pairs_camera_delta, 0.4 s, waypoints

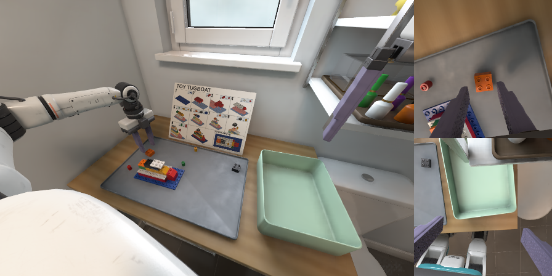R 281 14 221, 0 76 64, 85 34 -40, 128. L -281 39 651, 0 77 63, 49 -55 67, 46. Base. Head 31 40. Camera 512, 0 -77 -64

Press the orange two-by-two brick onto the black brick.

R: position x=+0 y=+0 z=+0 | L: position x=-3 y=+3 z=+7 rotation rx=+0.6 ry=+0.1 rz=+0.3
